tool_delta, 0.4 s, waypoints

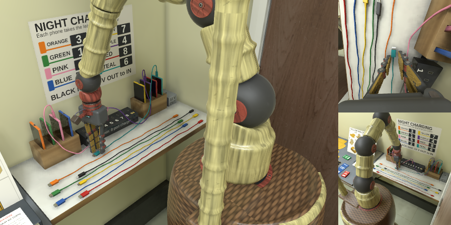R -265 671 878, 0 100 1, -88 0 47, 23. Base. Camera 695, 0 51 86, 100 0 0

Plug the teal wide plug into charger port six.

R500500507500500500500 B500500500
